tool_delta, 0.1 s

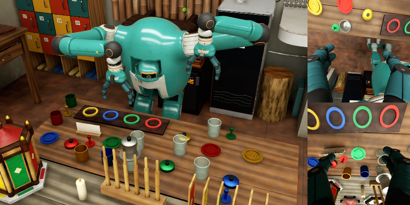R -176 769 1236, 0 100 0, 96 0 -29, 110, tips 0 -64 146, 12 63 147, -12 63 147. L 202 668 1265, 0 100 0, -95 0 32, 111, tips 0 65 146, 12 -63 147, -12 -63 147. Base. Camera 1723, -1 54 84, 100 2 0

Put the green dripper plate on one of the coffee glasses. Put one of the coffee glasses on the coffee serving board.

R469498522500500497485t500507500i500489500m500489500 L510482537500501503484t500493500i500511500m500511500
